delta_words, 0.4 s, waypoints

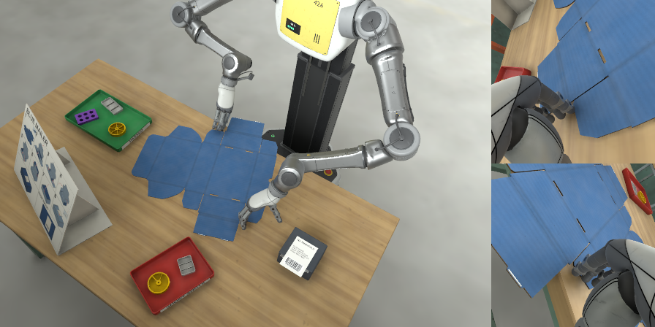R -52 1228 1142, -28 95 14, -4 14 -99, 104, tips 9 -10 133, 25 112 135, 6 113 135, -11 113 131. L 103 1227 657, 15 95 -29, 99 -14 6, 104, tips 9 10 133, 25 -110 136, 7 -112 135, -11 -113 131. Base. Camera 2052, 3 81 59, 100 -4 0

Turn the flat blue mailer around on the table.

R left 61 down 1 near 11 ccw 3t500500500i500500500m500499501r500500500 L right 32 away 14 cw 5t500500500i501498499 B500500500
